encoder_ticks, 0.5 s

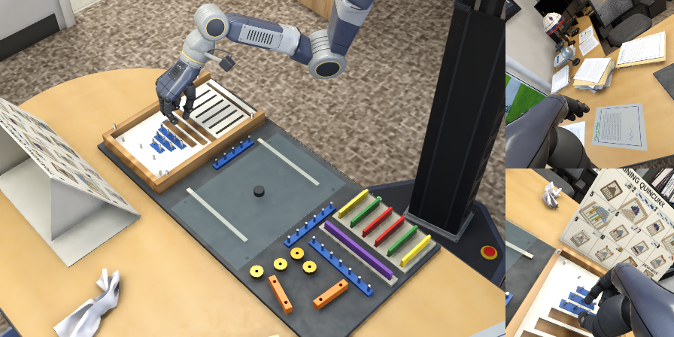R joints 81 23 -33 96 31 -79 -22, 402 -513 100, 5 1 -100, 94 -33 4, 4, tips 15 33 124, 15 61 125, 6 44 73, -10 41 63, -22 40 58. L joints 74 82 -32 115 83 -115 29, 371 333 414, 0 0 -100, -100 0 0, 96, tips 15 12 123, 21 -106 124, 4 -106 125, -13 -107 122, -28 -104 102. Torso joints 554. Base. Camera 1179 297 1189, -52 -40 -76, -58 82 -4
2969,2311,1669,3144,2396,1146,1803,4,15,33,124,15,61,125,6,44,73,-10,41,63,-22,40,58,2887,2980,1682,3357,2994,735,2375,96,15,12,123,21,-106,124,4,-106,125,-13,-107,122,-28,-104,102,554,0,0,2048

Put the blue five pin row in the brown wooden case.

2895,2003,1607,3417,1992,1185,2091,4,15,33,124,15,61,125,6,44,74,-10,40,66,-21,39,60,2886,2980,1681,3357,2994,735,2376,96,15,12,123,21,-106,124,4,-106,125,-13,-107,122,-28,-104,102,554,0,0,2048
